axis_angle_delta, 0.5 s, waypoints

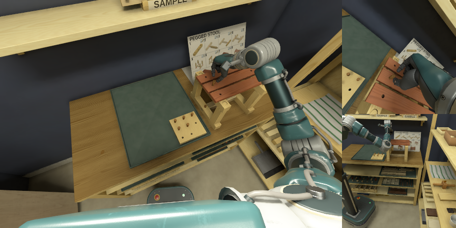R 566 -243 1137, 6 2 -100, 93 35 6, 10, tips 15 30 124, 15 65 126, 7 44 74, -10 41 66, -21 39 60. Base. Head -4 59. Camera 121 -10 1584, 51 -3 -86, -7 -100 0

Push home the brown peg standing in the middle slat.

position: 0.0 0.0 0.0; gripper: 3.3; thumb: 4.7 6.8 -4.5; index: 0.8 7.5 -2.6; middle: -0.6 10.8 2.9; ring: -0.7 9.3 4.1; little: -1.7 6.2 4.0
base: 0.0 0.0 0.0
